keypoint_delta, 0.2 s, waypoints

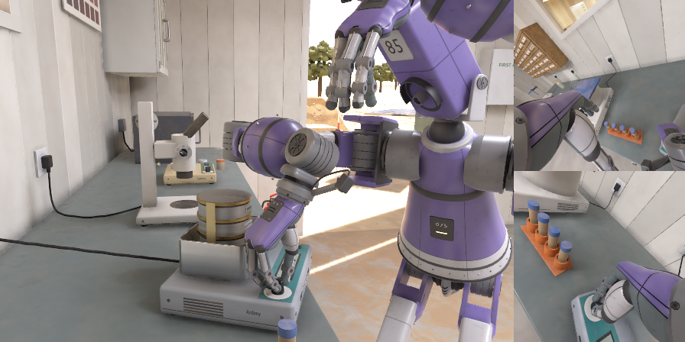R 39 311 595, 15 99 8, -86 17 -48, 6, tips 14 36 124, 22 55 126, 4 59 126, -12 50 121. L 129 10 516, 0 100 0, 59 0 81, 96, tips 15 12 123, 21 -106 124, 4 -106 125, -13 -107 122. Camera 394, 0 20 98, 100 -1 0

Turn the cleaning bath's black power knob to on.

R500501500504499506496501501t500499500i500501500m500501500r500503500 L500500500
